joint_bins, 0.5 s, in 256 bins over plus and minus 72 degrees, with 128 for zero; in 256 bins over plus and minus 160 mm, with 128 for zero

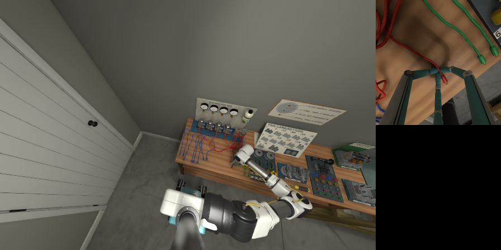R joints 40 63 -71 115 63 -77 -141, 412 -318 14, -9 2 -100, -97 -21 8, 5, tips 0 -7 201, 10 7 201, -7 3 201. Torso joints 535. Base. Camera 39 8 1184, 49 13 -86, 25 -97 0

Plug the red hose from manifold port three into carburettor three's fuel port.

130 131 130 133 131 124 129 22 128 138 122 111 119 120 142 119 120 128 128 128 128
